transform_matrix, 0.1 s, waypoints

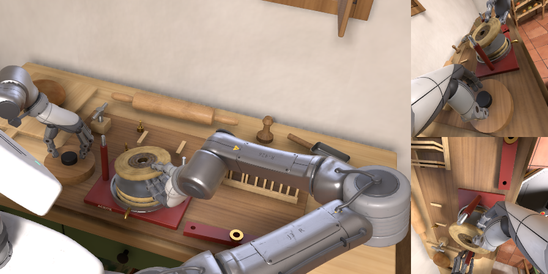R 537 -43 133, 50 85 -16, -3 -17 -98, 10, tips 16 38 134, 24 64 136, 7 64 135, -11 62 131. L 576 224 68, 0 0 -100, -49 87 0, 52, tips 13 -17 134, 25 -85 135, 6 -85 135, -11 -86 131. Base. Camera -257 -379 929, 75 21 -62, 33 -94 7
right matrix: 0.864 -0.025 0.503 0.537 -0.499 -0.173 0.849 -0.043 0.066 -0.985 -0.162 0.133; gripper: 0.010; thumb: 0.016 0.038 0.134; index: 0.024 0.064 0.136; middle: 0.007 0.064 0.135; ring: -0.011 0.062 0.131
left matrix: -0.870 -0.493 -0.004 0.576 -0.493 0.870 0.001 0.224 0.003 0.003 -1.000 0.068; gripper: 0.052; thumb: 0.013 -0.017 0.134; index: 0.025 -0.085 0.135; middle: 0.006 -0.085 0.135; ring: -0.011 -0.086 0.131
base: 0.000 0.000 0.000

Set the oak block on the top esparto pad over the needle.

right matrix: 0.865 -0.043 0.500 0.537 -0.497 -0.209 0.842 -0.042 0.068 -0.977 -0.202 0.126; gripper: 0.000; thumb: 0.016 0.064 0.123; index: 0.023 0.048 0.129; middle: 0.006 0.057 0.132; ring: -0.011 0.056 0.129
left matrix: -0.870 -0.494 -0.003 0.576 -0.494 0.870 0.000 0.224 0.003 0.002 -1.000 0.058; gripper: 0.041; thumb: 0.014 -0.024 0.134; index: 0.025 -0.080 0.135; middle: 0.006 -0.080 0.135; ring: -0.011 -0.081 0.131
